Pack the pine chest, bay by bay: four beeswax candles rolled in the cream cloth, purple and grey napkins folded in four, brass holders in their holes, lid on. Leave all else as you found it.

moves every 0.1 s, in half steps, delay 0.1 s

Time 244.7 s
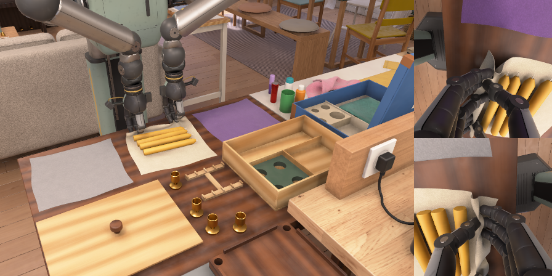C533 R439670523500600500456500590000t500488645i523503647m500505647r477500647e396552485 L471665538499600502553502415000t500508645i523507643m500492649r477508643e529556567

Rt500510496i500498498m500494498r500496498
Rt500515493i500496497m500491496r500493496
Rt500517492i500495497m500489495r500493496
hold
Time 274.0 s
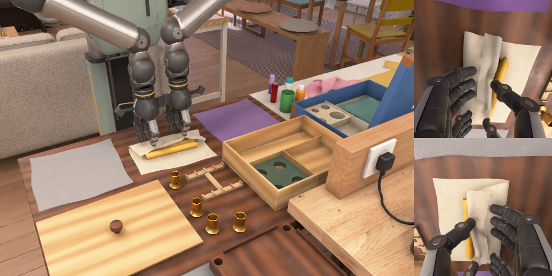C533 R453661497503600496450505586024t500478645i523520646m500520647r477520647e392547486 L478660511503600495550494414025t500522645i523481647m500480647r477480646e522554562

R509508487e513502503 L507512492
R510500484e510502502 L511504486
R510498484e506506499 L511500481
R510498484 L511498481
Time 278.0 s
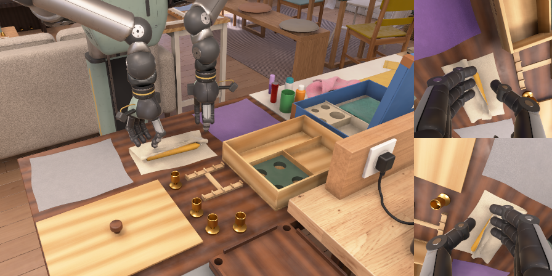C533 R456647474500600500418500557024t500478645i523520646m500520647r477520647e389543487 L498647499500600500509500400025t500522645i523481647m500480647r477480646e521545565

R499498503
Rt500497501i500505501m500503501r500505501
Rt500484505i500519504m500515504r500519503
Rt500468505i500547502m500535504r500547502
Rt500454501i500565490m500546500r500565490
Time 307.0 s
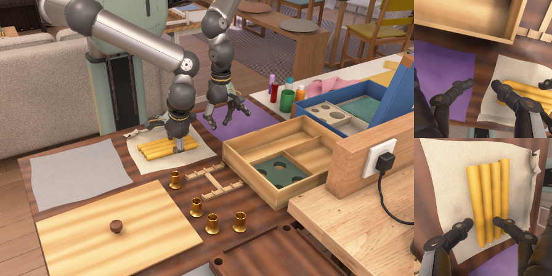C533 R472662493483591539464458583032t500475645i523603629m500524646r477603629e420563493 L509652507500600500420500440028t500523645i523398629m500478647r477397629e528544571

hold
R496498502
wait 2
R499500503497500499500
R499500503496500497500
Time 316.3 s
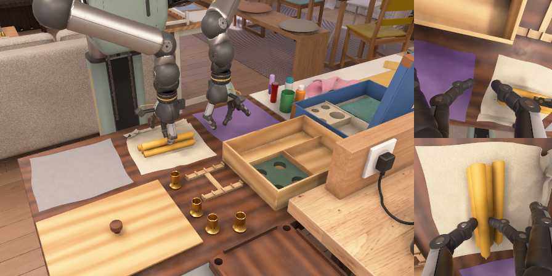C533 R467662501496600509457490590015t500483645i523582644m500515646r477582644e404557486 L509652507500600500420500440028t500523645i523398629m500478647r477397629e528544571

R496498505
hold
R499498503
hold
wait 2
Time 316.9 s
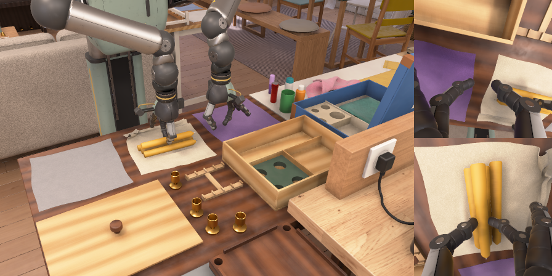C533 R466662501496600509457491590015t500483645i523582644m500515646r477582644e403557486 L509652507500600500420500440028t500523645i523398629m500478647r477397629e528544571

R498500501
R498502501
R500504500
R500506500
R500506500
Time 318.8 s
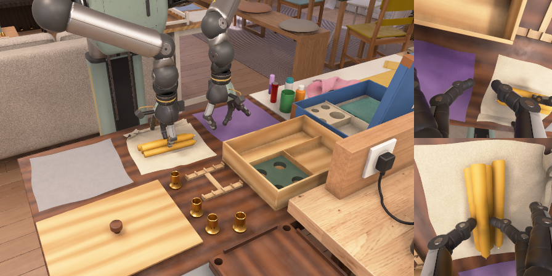C533 R466664501496600509457491590022t500479645i523582644m500519646r477582644e404559486 L509652507500600500420500440028t500523645i523398629m500478647r477397629e528544571

Rt500498500i500516489r500513491
Ri500511491r500512491
Ri500507494r500509493
Ri500504496
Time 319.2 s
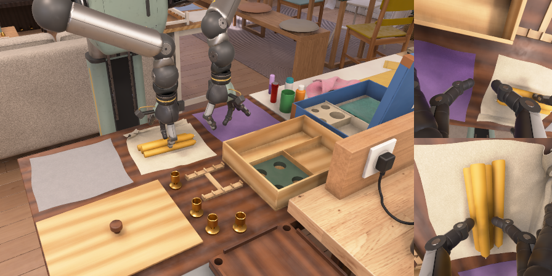C533 R466664501496600509457491590028t500476645i523599632m500522647r477598633e404559486 L509652507500600500420500440028t500523645i523398629m500478647r477397629e528544571

Ri500503498r500503497
hold
hold
R498494501
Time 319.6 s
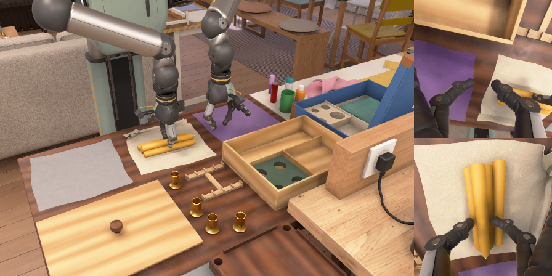C533 R466664501496600509457491590028t500476645i523603629m500522647r477602630e404559486 L509652507500600500420500440028t500523645i523398629m500478647r477397629e528544571

R498486501
R499478503
R497468499
R495458491498500501500
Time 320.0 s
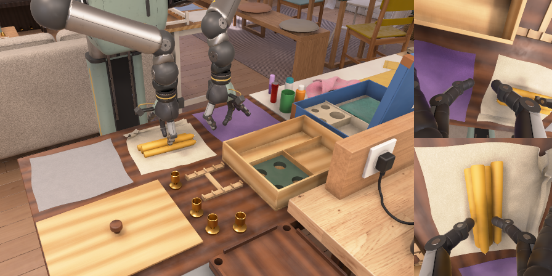C533 R466661501496600509457491590028t500476645i523603629m500522647r477602629e403557486 L509652507500600500420500440028t500523645i523398629m500478647r477397629e528544571

R494464488497492499500
R492482488499476498500
R491494487499468498500
R493502486499466498500
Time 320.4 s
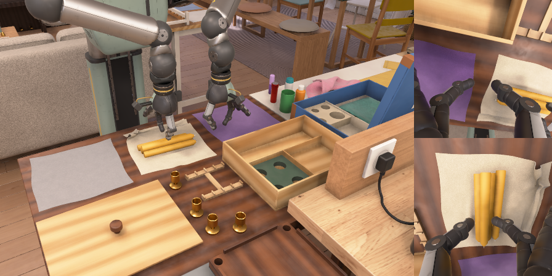C533 R465655498496600507447492585028t500476645i523603629m500522647r477602629e401553487 L509652507500600500420500440028t500523645i523398629m500478647r477397629e528544571

R491504482499464498500
R490504480499464498500
R490504480499466498500e499490503
R489504479499464498500
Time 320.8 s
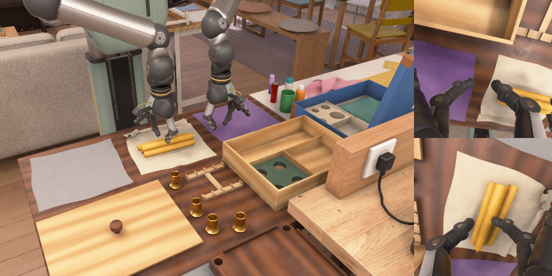C533 R463656494496600506427493567028t500476645i523603629m500522647r477602629e400551487 L509652507500600500420500440028t500523645i523398629m500478647r477397629e528544571

R489504479499464498500
R488504477499466498500
R489506479498466496500
R489506479498466496500 L498498501
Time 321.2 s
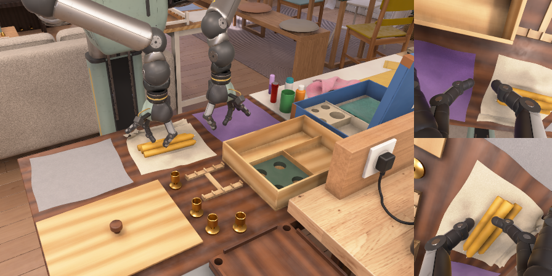C533 R461657488496600504411495545028t500476645i523603629m500522647r477602629e399549487 L509652507500600500420500440028t500523645i523398629m500478647r477397629e528544571

R489504479499466498500 L495498496500502500500
R489504479499464498500 L491498491
R489504479499464498500e493510495 L486500487500504500500
R489504479498466496500e489516492 L483500480500506500500
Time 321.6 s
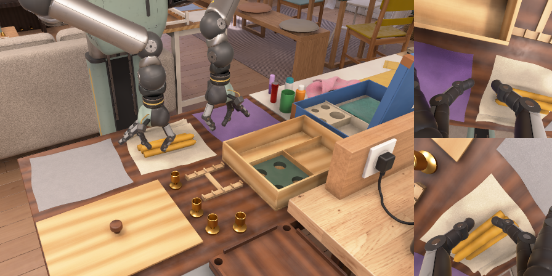C533 R459659483497600503402496520028t500476645i523603629m500522647r477602629e397549487 L508652505500600500419500441028t500523645i523398629m500478647r477397629e527545570

R489506479498466496500 L480502474499508498500
R487506480499466498500 L477508472499508498500
R489504479497466499500e493512495 L477516473
R490504480499464498500e489518492 L484524477498502501500
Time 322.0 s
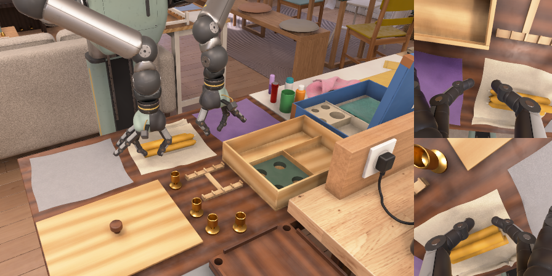C533 R457660478498600502400498493028t500476645i523603629m500522647r477602629e394550486 L504654499501600500416501445028t500523645i523398629m500478647r477397629e522546565

R490506480499466498500e487514493 L487528480
R492504479499468498500e489520492 L489528483
R492502484499472498500e490516494 L491522487500500500500
R493502490499478498500e496508497 L492518493
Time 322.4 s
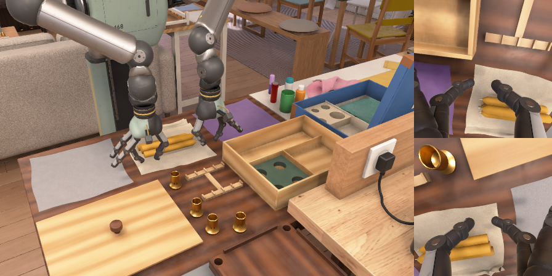C533 R455662473499600501405500469028t500476645i523603629m500522647r477602629e391553484 L501660494500600500416500446028t500523645i523398629m500478647r477397629e518551560

R496500493497486499500 L495512496
R498498496497492499500
R500498500
hold
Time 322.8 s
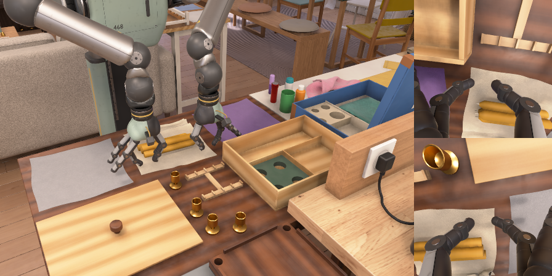C533 R454662471500600500409500459028t500476645i523603629m500522647r477602629e389554483 L500662493500600500416500446028t500523645i523398629m500478647r477397629e516554558

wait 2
L499500503
hold
R502498504
L501498502
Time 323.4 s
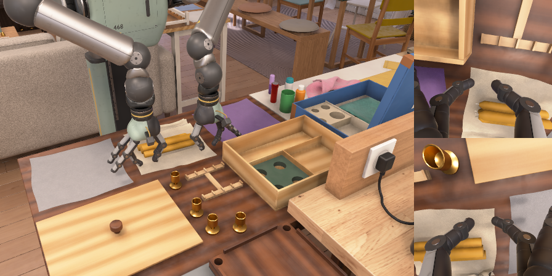C533 R454662471500600500409500459028t500476645i523603629m500522647r477602629e389554483 L500662493500600500416500446028t500523645i523398629m500478647r477397629e516554558

hold
hold
L499498503
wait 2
R499500503 L499500503
R499504503 L499506503
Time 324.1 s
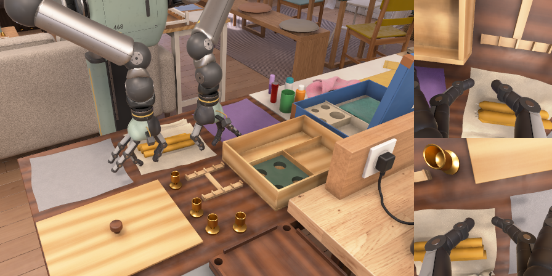C533 R454662471500600500409500459028t500476645i523603629m500522647r477602629e390554483 L500662493500600500416500446028t500523645i523398629m500478647r477397629e516554558

R499510503 L501510502
R499514503 L501514502
R499518503 L499518503
R497520504 L499520503
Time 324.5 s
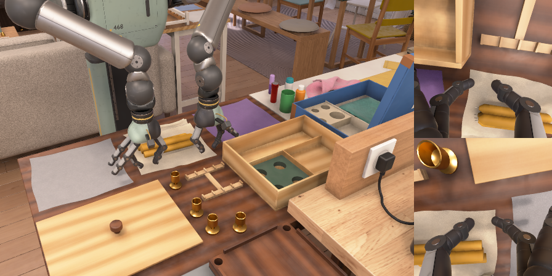C533 R454665472500600500409500459028t500476645i523603629m500522647r477602629e390555483 L500665493500600500416500446028t500523645i523398629m500478647r477397629e516555558

R497518504500500500500 L499520503e502526495
R499514503 L500516504e504528495
R500510504 L502512504e503524496
R500506504 L501506502
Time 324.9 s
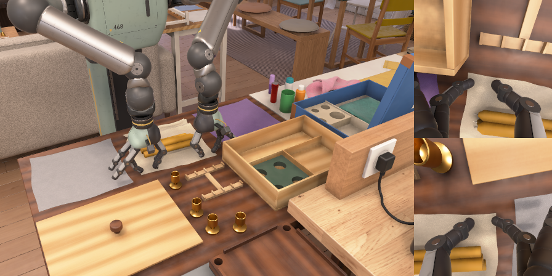C533 R454669472500600500409500459028t500476645i523603629m500522647r477602629e391558483 L500669493500600500416500446028t500523645i523398629m500478647r477397629e517560557

R499502503 L499502503
hold
hold
hold
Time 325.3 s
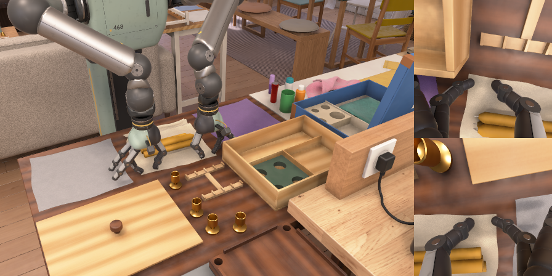C533 R454670472500600500409500459028t500476645i523603629m500522646r477602629e391558483 L500670493500600500416500446027t500523645i523398629m500478647r477397629e517561557

R502500504t500503500m500497500 L498500501t500497500m500503500
R505500504t500505500m500495500 L496500500t500495500m500505500
R507500505 L493500499
R505500506t500504500m500495500 L495500498t500495500m500505500
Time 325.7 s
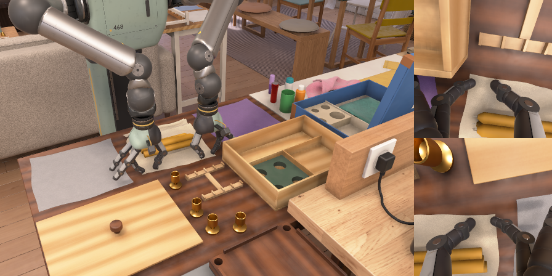C533 R454670472500600500409500459024t500478645i523603629m500520646r477602629e391559483 L500670493500600500416500446024t500521645i523398629m500480646r477397629e517561557

R505500504t500504500m500496500 L495500498t500496500m500505500
R505500504t500504500m500496500 L496500500t500496500
R505500506t500504500m500496500 L496500500t500496500m500505500
R507500505t500504500m500496500 L495500498t500496500m500504500
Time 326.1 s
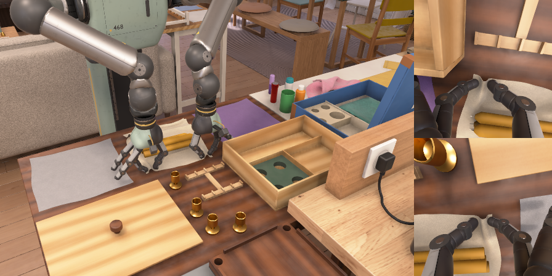C533 R455670473500600500409500459013t500484645i523603629m500514646r477602629e392559483 L498670492500600500416500446012t500516644i523398629m500486646r477397629e516561556

R506500504t500504500m500496500 L495500498t500496500m500504500
R505500504t500504501m500496501 L496500500t500496500m500504500
Rt500503501m500496501 Lm500504500
Rt500504500m500496500 L498500501t500497500m500504500
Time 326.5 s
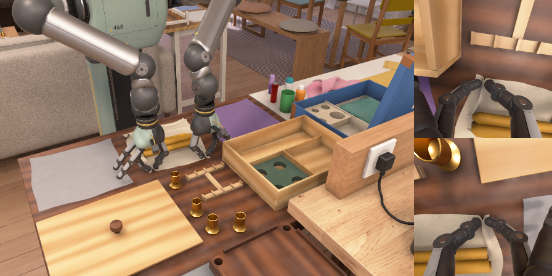C533 R456670473500600500409500459004t500488645i523603629m500510646r477602629e393559483 L497670491500600500416500446003t500511644i523398629m500491646r477397629e515562556

Rt500505500m500495500 Lt500496500m500504500
Rt500505500m500495500 Lm500505500
Rt500505500m500494500 Lt500496500
Rt500504498m500494497 Lt500499500m500502499
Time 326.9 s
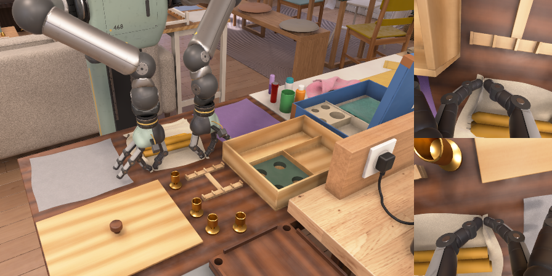C533 R457669473500600500409500459000t500490646i523603629m500508648r477602629e393559483 L497670491500600500416500446000t500510645i523398629m500492647r477397629e514562555

Rt500510496i500498502m500486494r500498502 Lt500494497i500502501m500510495r500502502
R501502502t500515493i500494505m500479489r500495504 L501500502t500489495i500506505m500517492r500506505
R499500503t500516492i500492506m500477488r500494505 L500498504t500486493i500506505m500522489
R497494504t500515493i500493506r500494505 L501492506i500506505r500506505
R496488506i500494505r500494505 L499486507i500506505r500506505
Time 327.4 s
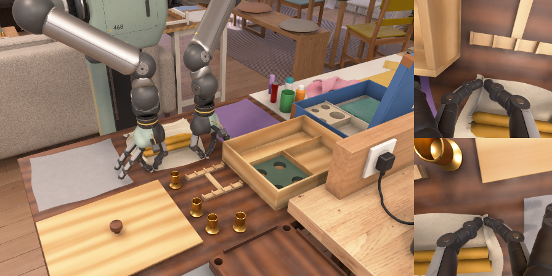C533 R457669473500600500409500459000t500491646i523598634m500507647r477599632e393559483 L497670491500600500416500446000t500510645i523402633m500493647r477402633e515561556

R496480509i500493505r500493505 L496478511i500507505r500507505
R493476513r500493504 L497472515497500499500i500507504r500507505
R490474516495500498500r500493504 L497470520494502496500i500507504r500507504
R489472519491500496500i500496502r500493504 L494472523491504496500i500507504r500507504
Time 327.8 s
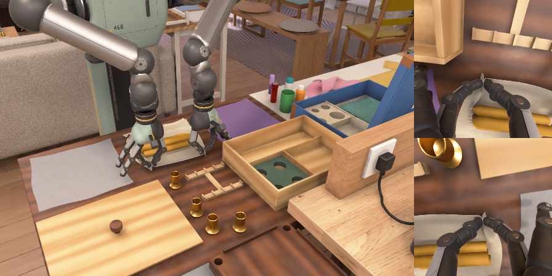C533 R456667474500600500409500459000t500491646i523591639m500507647r477592637e391557483 L496667492500600500416500446000t500510645i523408638m500493647r477408637e516558557

R489474522488500495500i500496502r500494504 L493474526490504494500i500507504r500507504
R487478522488500495500i500495503r500494503 L491478527490504494500i500507504r500507504
R485482523488500495500i500495502r500494503 L492480529490504494500i500506503r500506503
R484484526487500496500i500496502r500494503 L491482531487504493500i500505502
